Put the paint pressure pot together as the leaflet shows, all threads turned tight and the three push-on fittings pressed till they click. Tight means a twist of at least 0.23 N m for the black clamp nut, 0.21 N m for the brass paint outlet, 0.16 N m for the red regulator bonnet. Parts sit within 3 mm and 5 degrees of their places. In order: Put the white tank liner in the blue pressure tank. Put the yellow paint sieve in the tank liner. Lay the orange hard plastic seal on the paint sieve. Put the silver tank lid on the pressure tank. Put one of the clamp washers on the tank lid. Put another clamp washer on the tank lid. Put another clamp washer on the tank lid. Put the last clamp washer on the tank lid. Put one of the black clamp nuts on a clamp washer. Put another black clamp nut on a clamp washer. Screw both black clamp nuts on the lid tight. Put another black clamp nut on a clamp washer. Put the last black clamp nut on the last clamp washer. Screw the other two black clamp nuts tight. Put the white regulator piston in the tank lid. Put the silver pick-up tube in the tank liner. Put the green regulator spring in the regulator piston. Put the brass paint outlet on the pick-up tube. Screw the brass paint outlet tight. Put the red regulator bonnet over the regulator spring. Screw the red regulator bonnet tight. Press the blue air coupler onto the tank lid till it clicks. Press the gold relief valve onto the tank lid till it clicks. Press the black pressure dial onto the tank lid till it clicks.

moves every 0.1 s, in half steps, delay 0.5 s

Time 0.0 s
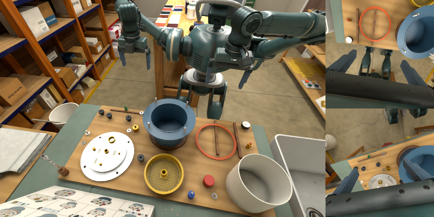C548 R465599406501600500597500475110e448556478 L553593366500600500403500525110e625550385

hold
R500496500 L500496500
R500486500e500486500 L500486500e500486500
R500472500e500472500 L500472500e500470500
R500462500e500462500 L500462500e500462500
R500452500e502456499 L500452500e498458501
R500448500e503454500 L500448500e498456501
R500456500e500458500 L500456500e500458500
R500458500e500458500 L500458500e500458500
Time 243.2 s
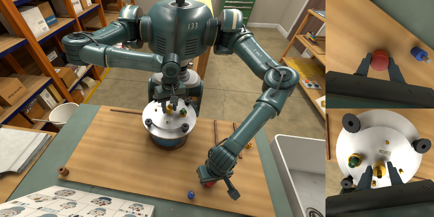C548 R503624360499600500410499457037e430559369 L541664300500600500402501482040e589577348

R500500500500390500500
R500500500500390500500
R500500500500390500500e500502500
R500500500502390499500
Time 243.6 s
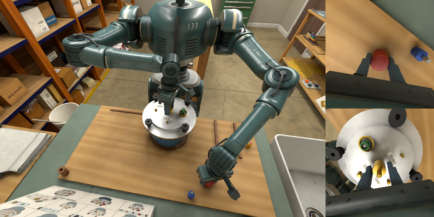C548 R503624360499600501461500408037e429560369 L541664300500600500402501482040e589577348

R500500500502390499500
R500500500500390500500
R500500500500390500500
R500500500500390500500
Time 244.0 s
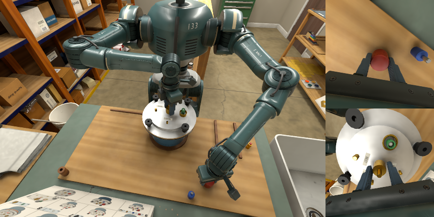C548 R503624360499600500552501414037e429562369 L541664300500600500402501482040e589577348

R500500500500392500500e500498500
R500500500500392500500
R500500500500390500500
R500502500500390500500
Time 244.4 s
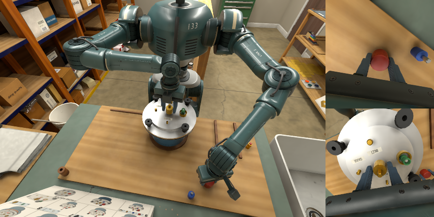C548 R503624360500600500598501481037e429563369 L541664300500600500402501482040e589577348

R500500500500398500500
R500500500500438500500
R500500500500478500500
hold
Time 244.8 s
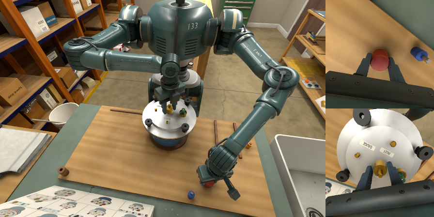C548 R503624360500600501580500560037e429563369 L541664300500600500402500482040e589577348

hold
R500500500500546500488
R500500500498592501500
R500500500498610501500e504490499
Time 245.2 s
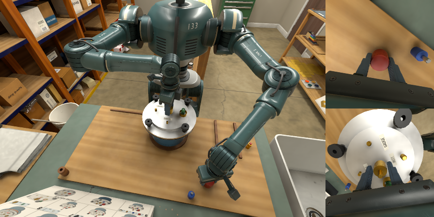C548 R503624360499600501533500595037e429564369 L541664300500600500402501482040e589577348

R500500497500610500500
R500500497500610500500
R499500496500604500500
R498500497498578501500
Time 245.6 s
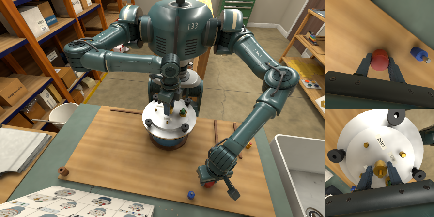C548 R503624360499600501545500590036e429565369 L541664300500600500402501482040e589577348

R498500497498552501500
R498500497498540501500
R498500497498538501500
R498500497500536500500
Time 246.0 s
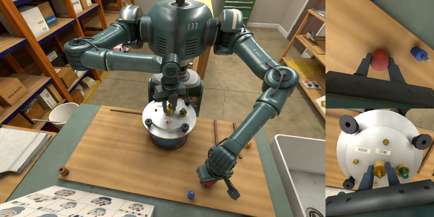C548 R503624361499600501598501518029e429563369 L541664300500600500402501482040e589577348

R498500497500540500500e498492501
R498500497498566501500
R498500497498596501500
R498500497498608501500
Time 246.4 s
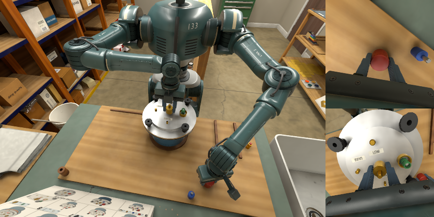C548 R504624361499600501597501477029e429563369 L541664300500600500402500482040e590577348

R498500497500610500500
R498500497500610500500
R496500498498612501500e503490500
R496500498500610503500
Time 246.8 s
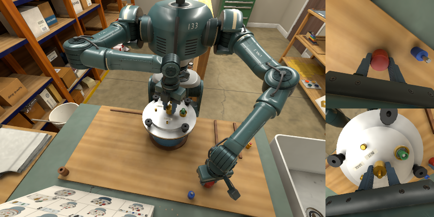C548 R504624361499600501579501439029e429562369 L541664300500600500402500482040e590577348

R497500500501610502500
R497500500500610500500
R497500500500610500500
R497500500500608500500e501486502
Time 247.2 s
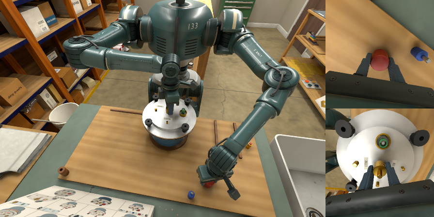C548 R504624361500600501507501400029e429562369 L541664300500600500402500482040e590577348

R497500500500610500500
R497500500500610500500
R497500500500606500500
R498500501500578500500
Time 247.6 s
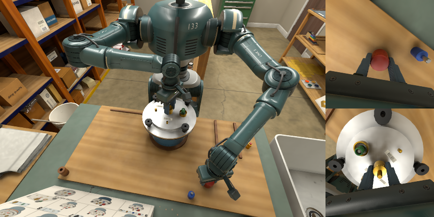C548 R504624360499600500431500428029e429560369 L541664300500600500402500482040e590577348

R500500500500552500500
R500500500500540500500
R500500500500536500500
R500500500500536500500
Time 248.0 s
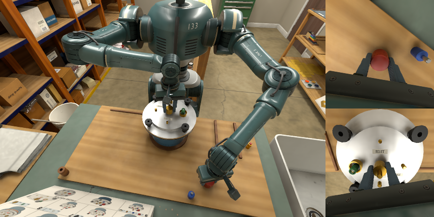C548 R503624360500600500400500502029e429558369 L541664300500600500402500482040e590577348

R500500500500540500500
R500500500500566500500
R500500500500580500510
R500500500500518500508
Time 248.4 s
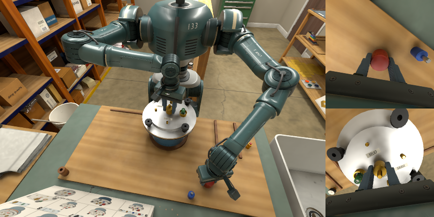C548 R503624360500600500408499539029e429558369 L541664300500600500402501482040e589577348

R500500500500440500500e500500500
R500500500500406500500
R500500500500398500500
R500500500500400500500
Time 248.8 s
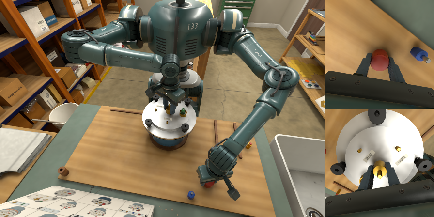C548 R503624360500600500428499570029e429557369 L541664300500600500402501482040e590577348

R500500500500398500500
R500500500500398500500
R500500500500398500500
R499500498500398500500
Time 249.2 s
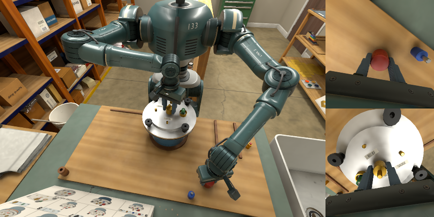C548 R503624360500600500409499542036e429557369 L541664300500600500402500482040e590577348

R499500498500400500500e500500500
R500500500500398500500
R501500502500398500500
R501500502500398500500
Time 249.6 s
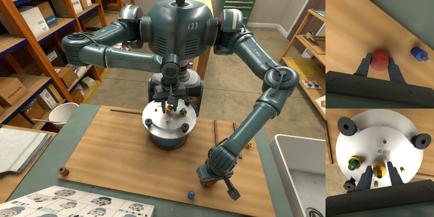C548 R503624360499600501403500476037e429559369 L541664300500600500402501482040e589577348

R500500500500400500500
R500500500500400500500
R500500500500398500500
R500500500500398500500
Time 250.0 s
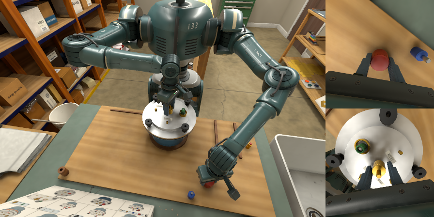C548 R503624360499600501456500410037e429560369 L541664300500600500402500482040e589577348

R500500500500400500500
R500500500500400500500
R500500500500398500500e500500500
R500500500501398502500
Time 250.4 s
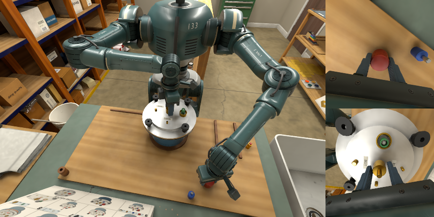C548 R503624360499600500521500402037e429562369 L541664300500600500402501482040e589577348

R500500500501400502500
R500500500502400499500
R499500498500412500488
R500500500500482500500
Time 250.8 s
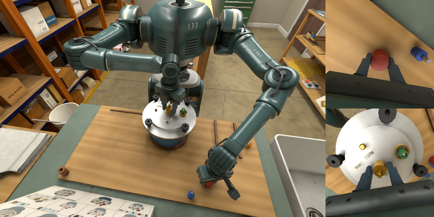C548 R503624360499600500589500454037e429563369 L541664300500600500402501482040e589577348

R501500502500560500500
R498500501500596500500e498492501
R498500501500602500500
R498500501500602500495
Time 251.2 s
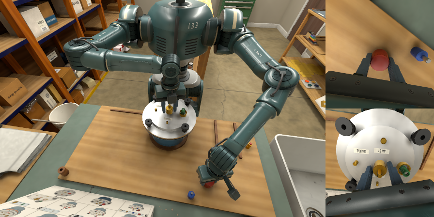C548 R503624360499600501596500527037e429563369 L541664300500600500402500482040e589577348

R498500501500600500500
R500500500500600500500
R500500500500602500500e503488500
R500500500500602500500
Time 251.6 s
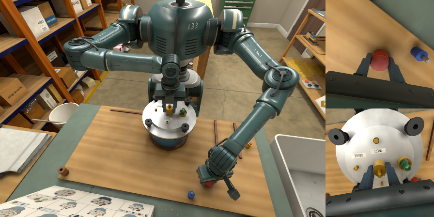C548 R503624360499600500599501485029e429563369 L541664300500600500402500482040e589577348

R500500500500602500500
R500500500500602500500
R502500499500602500500
R502500499500602500500
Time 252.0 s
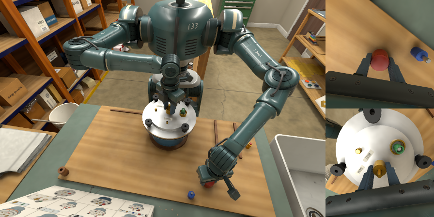C548 R503624360499600500560501420029e429563369 L541664300500600500402501482040e590577348

R500500497500602500500
R500500497500602500500
R500500497500596500500
R500500497500572500500
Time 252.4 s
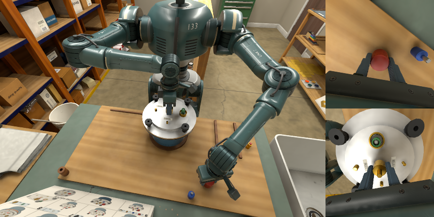C548 R503624361499600500487500401029e429561369 L541664300500600500402501482040e590577348

R500500497500548500500
R500500500500500500500
hold
hold
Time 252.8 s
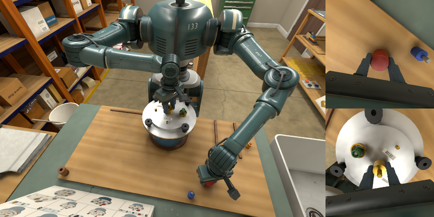C548 R503624361499600501422500438029e429560369 L541664300500600500402500482040e590577348

hold
hold
R500500500500502500490
R500500500500516500500
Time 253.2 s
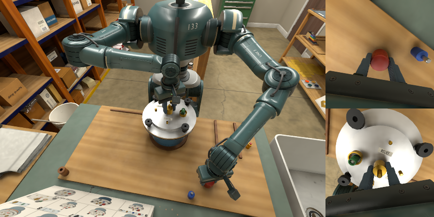C548 R503624361499600501411500455029e429560369 L541664300500600500402500482040e590577348

R500500500500532500500
R500500500500540500500
R500500500500540500500
R500500500500528500500
hold
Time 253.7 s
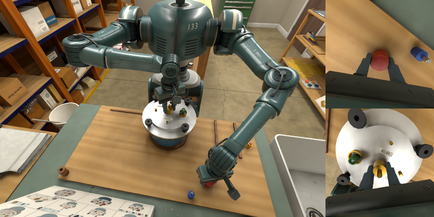C548 R503624361499600501410500456029e429560369 L541664300500600500402501482040e590577348

hold
R500500500500504500510 L500488500500498500500
L500472500500494500500
L500448500500484500500
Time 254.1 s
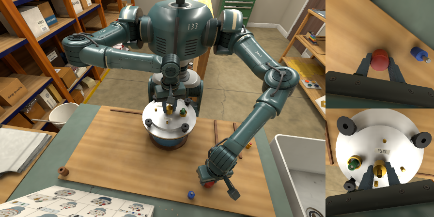C548 R503624361499600500402500479030e429560369 L541664300500600500402501482040e590577348

R500498500 L500428500500476500500
R500490500 L498416501500470500500
R500478500500500500531 L497412507500466500500
R497458500 L493416515500464500500
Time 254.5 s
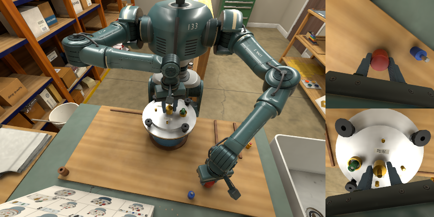C548 R503624361499600501402500482034e429560369 L541663300501600500402501481040e590577348

R493442500 L489422523503464500500
R474434499 L486430535502464499500
R453436499 L482440547500464500500e511456509
R427452501 L476448559500466500500
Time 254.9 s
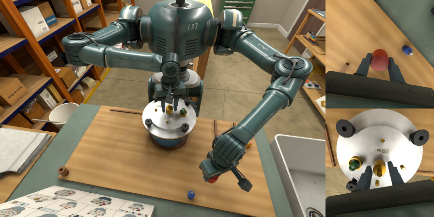C548 R503623361499600500402500483044e429559369 L541646300500600500408500462040e593569348

R404470500 L472454567500464500500
R396486499 L469460574501464502500
R391492499e417504570 L468464579503464500500
R391498499 L468466579502464499500
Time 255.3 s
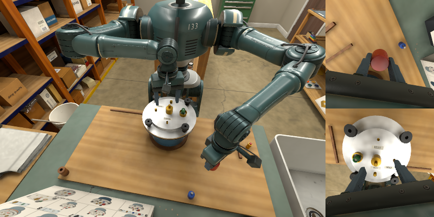C548 R499610360500600500402500483070e426554371 L538629306501600500421501438040e597560350

R391498499 L465464582500464500500
R390500498500500500500 L466464583500464500500
R391500499 L468466582503464500500e485464506
R401506500 L469470577503464500500e479462505
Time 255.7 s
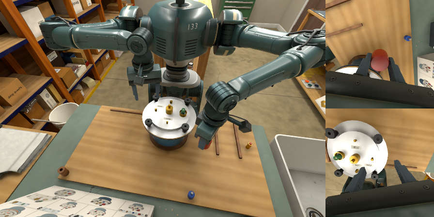C548 R479604360500600501402500483070e409552382 L532619322500600500441500419040e599552352

R410512498 L469476574500464500500
R436516500 L474492563500464500500
R466516500498500501500 L482510547503468500500
R486510498 L491518529503476500500
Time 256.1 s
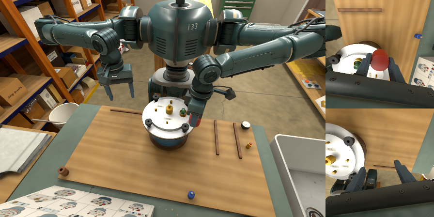C548 R454604359501600501402501482070e393556399 L525612340500600500465500406040e598545354

L497520512500484500500
L498514504
hold
hold
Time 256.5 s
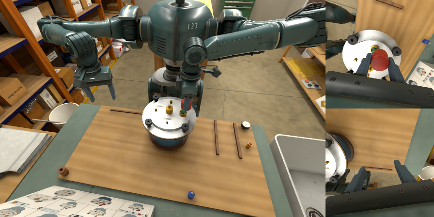C548 R437606359501600500402501482070e386560412 L518608355500600501491501400040e593538355

hold
hold
hold
L500504500
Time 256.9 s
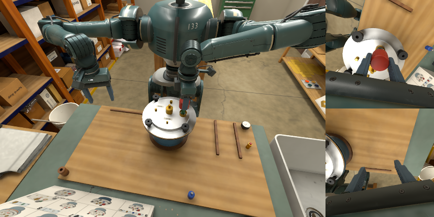C548 R437607359500600500402500482070e385560414 L517611358500600501501501400040e590538354

L502508499
L503510500500498500500
L501510502
L500512500
L500512500
L500510500
L500510500
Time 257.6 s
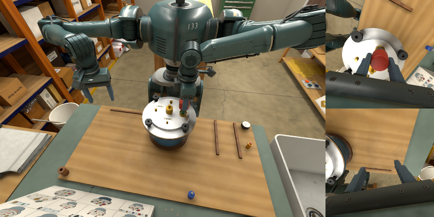C548 R437607359500600500402500482070e385560414 L517612358500600501501501400040e590539354

L500510500
L500510500
L500510500
L500510500
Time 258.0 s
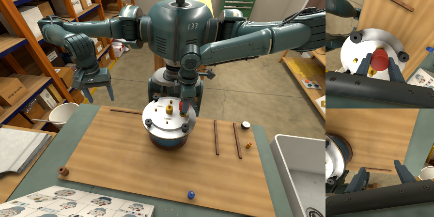C548 R437607359500600500402500482070e385560414 L518615358500600501502501400040e590540353

L500512500
L500512500
L500510500
L500510500
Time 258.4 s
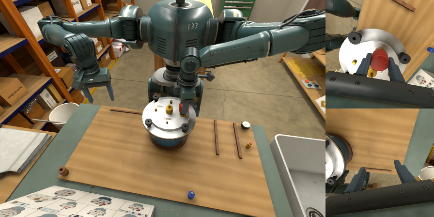C548 R437607359500600500402500482070e385560414 L518617358500600501502501400040e590541352

L500510500
L501510502
hold
hold
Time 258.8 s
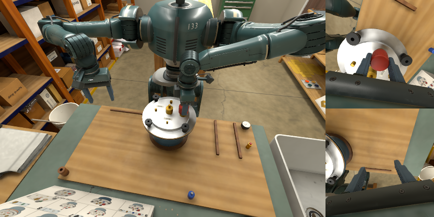C548 R437607359500600500402500482070e385560414 L518619358500600501502501400040e589542352

hold
L500502500500508500500
L500502500500544500500e500502500
L500502500501582502500
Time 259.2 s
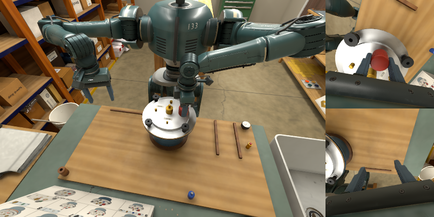C548 R437607359500600500402500482070e385560414 L518621358500600501502501400040e589543351

L500502500501600502500
L500502500501604502500e505512496
L500502500501604502500
L500502500501602502500
L500502500501602502500
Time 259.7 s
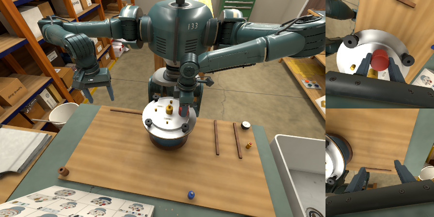C548 R437607359500600500402500482070e385561414 L518621358500600501488501401040e589543351

L500502500501604502500e503512498
L499502498501602502500
L499502498501602502500
L499502498501602502500
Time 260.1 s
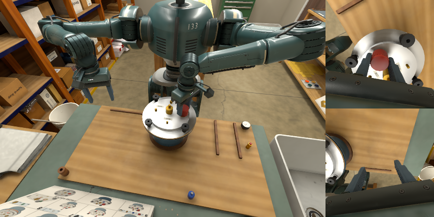C548 R437607359500600500402500482070e385560414 L518622358500600501422501437040e590546351

L499502498501604502500e506510498
L499502498501602502500
L499502498501586502510
L497502500501514502508
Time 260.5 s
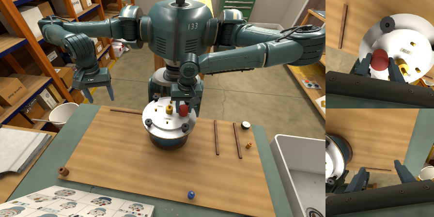C548 R437607359500600500402500482070e385560414 L518622358501600501400501500040e591549350

L500502500501434502500e500492503
L500500500500396500500
L500498500500390500500
L500500500500390500500e495484504
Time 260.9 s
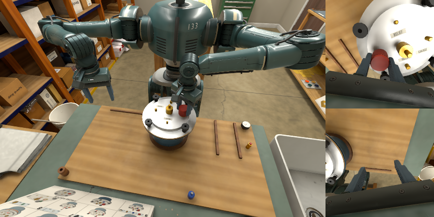C548 R437607359500600500402500482070e385560414 L518622358501600500436500577040e591552350

R500500500 L500500500500390500500
L500500500502390499500
L501500502502390499500
L500500500500390500500e494484505
